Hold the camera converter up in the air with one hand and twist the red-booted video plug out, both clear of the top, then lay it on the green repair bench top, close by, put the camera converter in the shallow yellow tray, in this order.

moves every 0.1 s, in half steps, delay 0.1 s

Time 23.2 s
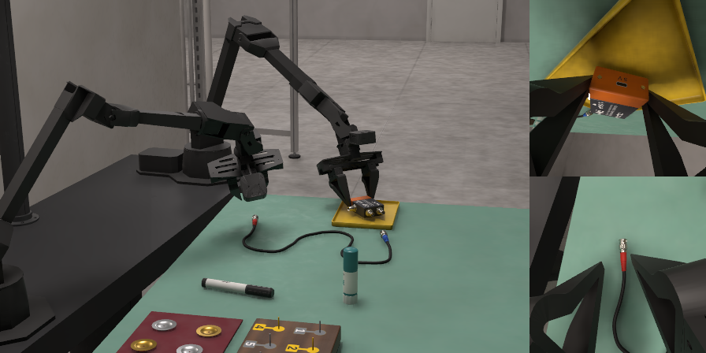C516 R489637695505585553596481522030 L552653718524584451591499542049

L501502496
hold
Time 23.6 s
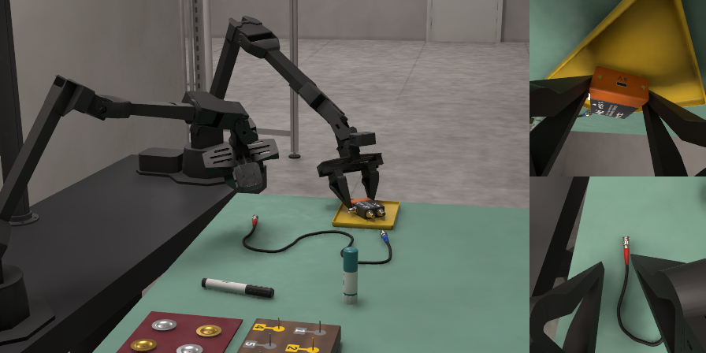C516 R488634693505585553595480523030 L552653717525583450590499543049

hold
hold
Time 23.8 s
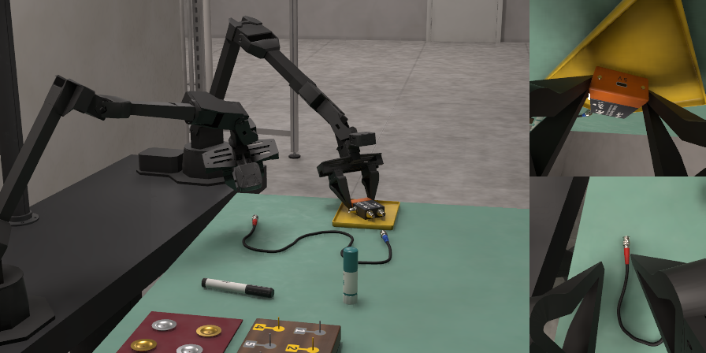C516 R488634693505585553595480523030 L552654717525583450591498542065

hold
L501490498
L505452495495500497500
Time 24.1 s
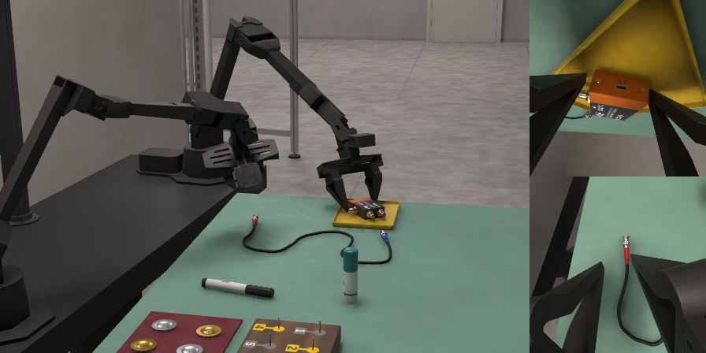C516 R488634693505585553595480523030 L552654717525583450591498542065

L508412492492500494500
L510378498492500492500
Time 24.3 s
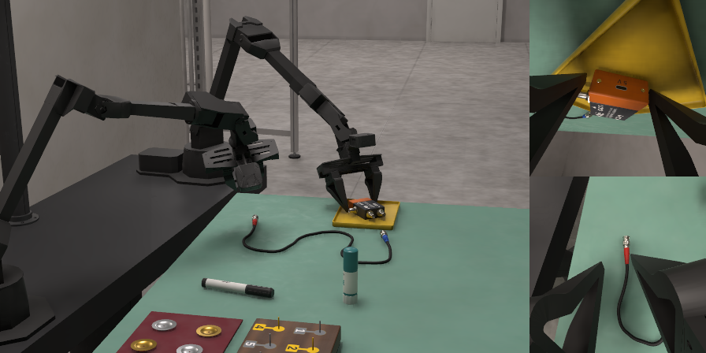C516 R488634693505585553595480523030 L552654718524584451591499542065

L512352505
L508356515
